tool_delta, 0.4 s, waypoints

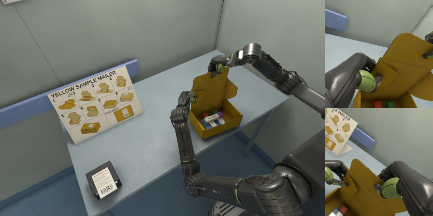R 217 624 752, -23 97 4, -63 -18 76, 0, tips 16 42 123, 20 55 126, 3 51 124, -12 46 121, -27 50 109. L 143 734 709, 76 46 46, 52 1 -86, 0, tips 15 -47 119, 20 -61 124, 4 -62 124, -12 -62 122, -28 -62 109. Base. Camera 1687, -4 75 66, 100 5 0

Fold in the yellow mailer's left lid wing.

R504499504501500499500t503537477i499473485m502492496r501494497l500501500 L497507499499500500500t505476486i500522490m501508496r501505498l500499500 B500500500
